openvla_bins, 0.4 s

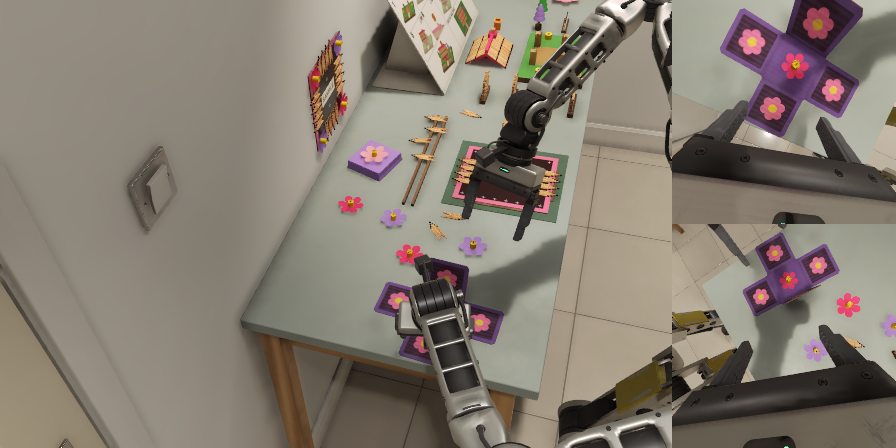R 282 -3 1278, -20 90 40, -79 -39 48, 93. L 170 188 1224, 13 36 92, 99 2 -15, 96. Base. Camera 1056, -8 -71 -70

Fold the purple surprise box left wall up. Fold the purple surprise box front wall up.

128 128 128 128 129 129 216 113 138 128 133 159 160 223 128 128 128
